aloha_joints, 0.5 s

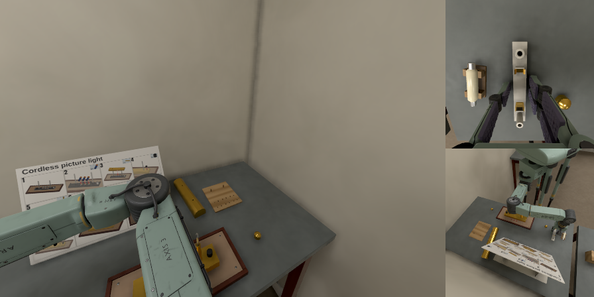R joints -30 103 -88 101 -76 90 101, 301 498 20, 0 0 -100, 51 -86 0, 36. Torso joints 616. Base. Camera 248 7 519, 91 7 -41, 8 -100 0
[-0.519, 1.803, -1.527, 1.764, -1.333, 1.568, 1.756, 0.30, 0.616, 0.000, 0.000, 0.000]

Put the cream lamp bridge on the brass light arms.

[-0.519, 1.802, -1.529, 1.765, -1.335, 1.566, 1.756, 0.11, 0.616, 0.000, 0.000, 0.000]
